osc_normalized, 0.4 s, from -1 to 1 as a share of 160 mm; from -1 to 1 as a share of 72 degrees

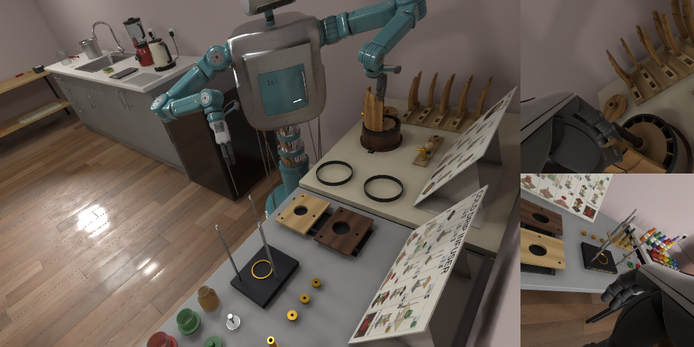R 412 -271 962, 0 0 -100, 100 0 0, 59, tips 15 10 124, 24 84 125, 6 84 125. L 313 343 1003, 1 -2 -100, 83 -55 2, 3, tips 15 -37 123, 24 -54 125, 6 -55 124. Base. Camera 1385 -138 1575, -80 -3 -60, 11 97 -21

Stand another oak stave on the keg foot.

[0.000, 0.000, 0.000, 0.000, 0.000, 0.000, -0.25, 0.000, 0.000, 0.000, 0.000, 0.000, 0.000, 0.000, 0.000, 0.000, -0.001, 0.000, 0.006, 0.000, 0.000, 0.000, 0.86, -0.043, 0.266, 0.155, 0.033, -0.152, 0.074, 0.008, -0.134, 0.076, 0.000, 0.000, 0.000]
